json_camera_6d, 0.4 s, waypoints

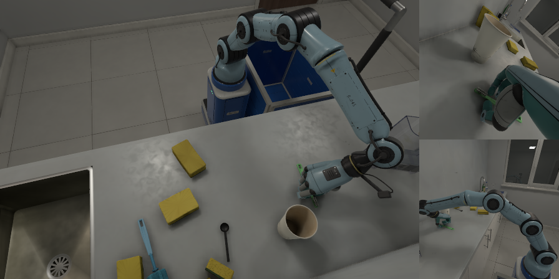R 338 185 780, -2 51 86, -98 17 -12, 7, tips 21 37 128, 22 72 130, 8 52 88, -12 48 79, -25 46 71. Camera 756, 2 -51 -86
{"arm": {"position": [0.338, 0.185, 0.780], "rotation": [0.206, 0.843, -0.497, -0.978, 0.168, -0.120], "gripper": 0.007, "thumb": [0.021, 0.037, 0.128], "index": [0.022, 0.072, 0.130], "middle": [0.008, 0.052, 0.088], "ring": [-0.012, 0.048, 0.079], "little": [-0.025, 0.046, 0.071]}}

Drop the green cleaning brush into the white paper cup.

{"arm": {"position": [0.337, 0.185, 0.779], "rotation": [0.214, 0.846, -0.489, -0.977, 0.174, -0.127], "gripper": 0.000, "thumb": [0.020, 0.042, 0.128], "index": [0.022, 0.064, 0.130], "middle": [0.007, 0.052, 0.089], "ring": [-0.012, 0.048, 0.079], "little": [-0.025, 0.046, 0.071]}}
